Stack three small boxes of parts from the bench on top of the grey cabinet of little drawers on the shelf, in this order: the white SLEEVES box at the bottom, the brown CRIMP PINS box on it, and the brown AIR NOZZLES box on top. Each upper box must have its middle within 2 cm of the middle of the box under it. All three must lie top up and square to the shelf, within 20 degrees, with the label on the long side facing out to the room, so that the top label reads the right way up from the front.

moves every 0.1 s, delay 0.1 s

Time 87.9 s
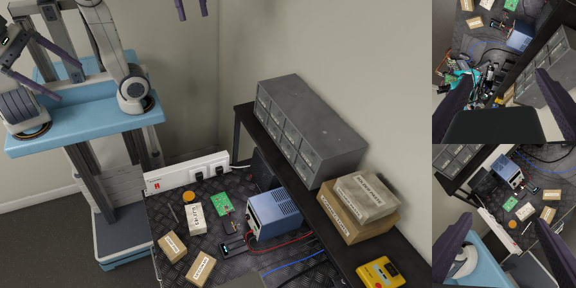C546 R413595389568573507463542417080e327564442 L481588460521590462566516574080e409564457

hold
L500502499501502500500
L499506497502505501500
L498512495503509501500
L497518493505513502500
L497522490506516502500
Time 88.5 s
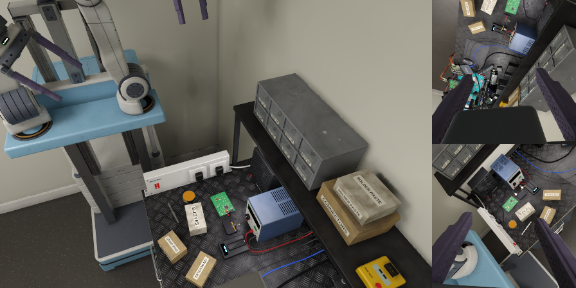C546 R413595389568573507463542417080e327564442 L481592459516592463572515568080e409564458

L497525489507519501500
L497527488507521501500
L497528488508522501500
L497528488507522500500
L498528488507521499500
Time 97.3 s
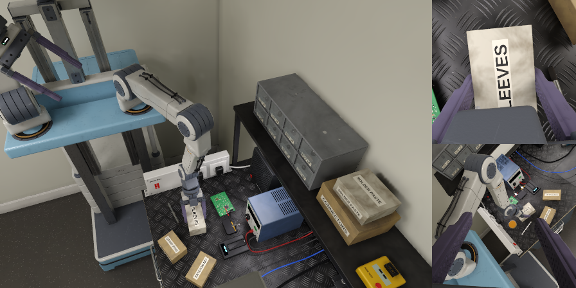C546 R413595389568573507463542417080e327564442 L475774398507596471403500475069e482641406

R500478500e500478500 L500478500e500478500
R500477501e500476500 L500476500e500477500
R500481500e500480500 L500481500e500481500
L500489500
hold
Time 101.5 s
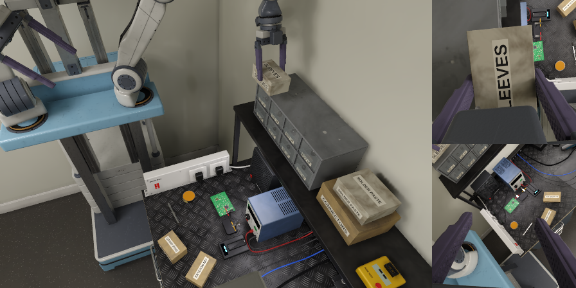C546 R413586389568573507463542417080e327555442 L546630450512595473407500462069e465566465

L532515516
L521517510500501500500
L512516506
L505512502500500501500
L501509501500500501500
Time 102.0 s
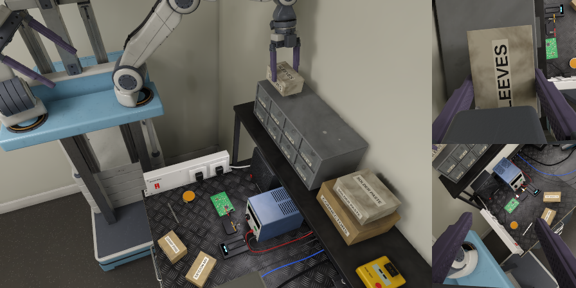C546 R413586389568573507463542417080e327555442 L555637454511595472407501464069e475573467

L500506500
hold
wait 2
L500500500
L500502500
L500504500
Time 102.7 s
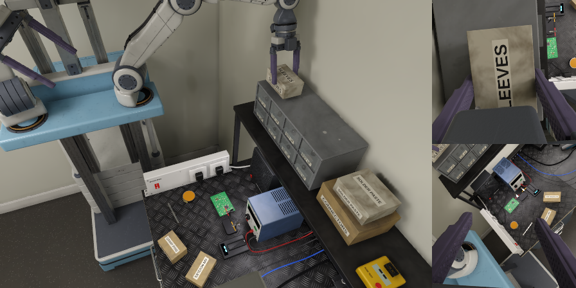C546 R413586389568573507463542417080e327555442 L555638454511595472407500464069e475573467

L500506500
L500506500
L499505500
L499504500
L500503500
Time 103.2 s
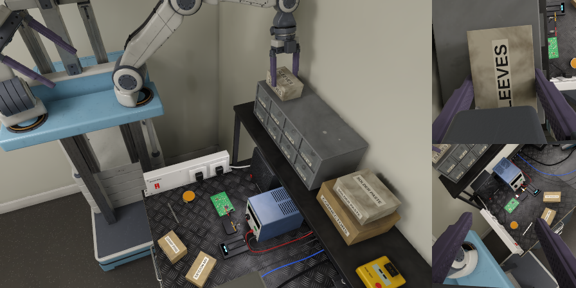C546 R413586389568573507463542417080e327555442 L555641454511595472407500464069e475574467

L500503500
hold
L500499500
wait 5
L500500500500500500511
hold
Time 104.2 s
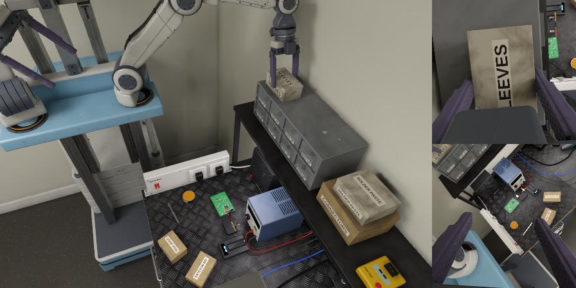C546 R413586389568573507463542417080e327555442 L555642454511595472407500464071e475574467

hold
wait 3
L500493500
L500486500
L499476500
L498471500
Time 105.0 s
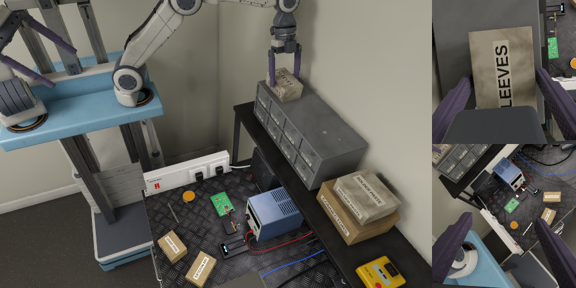C546 R413586389568573507463542417080e327555442 L555639454511595472407500464080e475573467

L495470498500500499500
L489473494501499498500
L477480485503500499500
L466488477505500501500
L456497469506501502500
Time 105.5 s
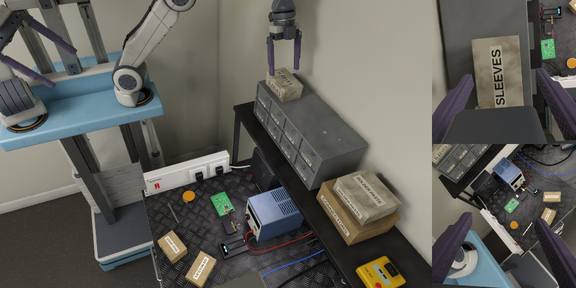C546 R413586389568573507463542417080e327555442 L550627451512596474407502464080e467567464

L451504465507502501500
L449510462507503500500
L451515460507503498500
L453520459505503498500
L454524459503503497500
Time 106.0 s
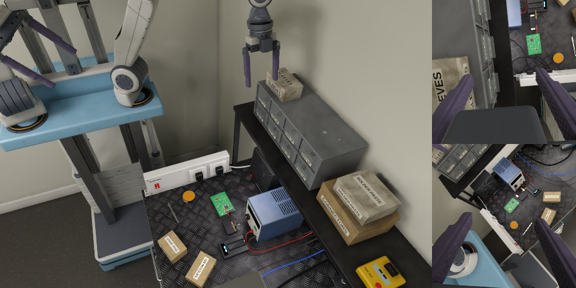C546 R413586389568573507463542417080e327555442 L529631434512598484406506467080e448558458

L456528460501503497500
L457532462
L459536463499502499500
L460539464
L462542466498500500500
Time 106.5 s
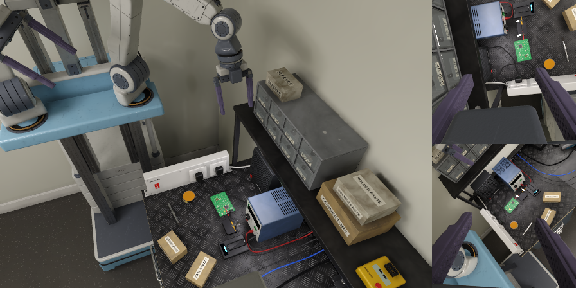C546 R413586389568573507463542417080e327555442 L510645417515598486405510470080e438556455

L463545467498499501500
L464547469497498502500
L465548470497498503500
L466549471498497503500
L466550472498497503500
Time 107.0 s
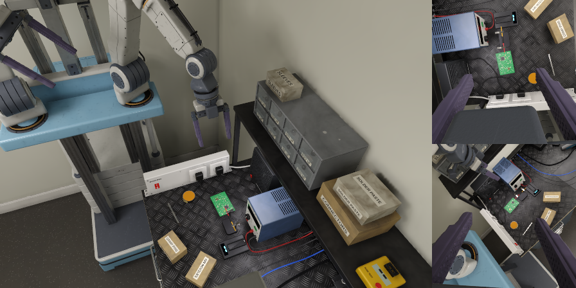C546 R413586389568573507463542417080e327555442 L494665402513598483406507468080e441558448

L467552473498496503500
L468552474498496503500
L469553475499495503500
L470553475500495503500
L470554475500494502500
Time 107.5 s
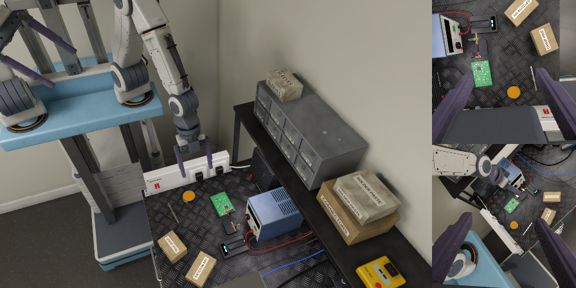C546 R413586389568573507463542417080e327555442 L480689390510598482408503462080e449566430

L471555476499494501500
L472555477499494501500
L473556477499494500500
L474556477499494500500
L475557478498493499500
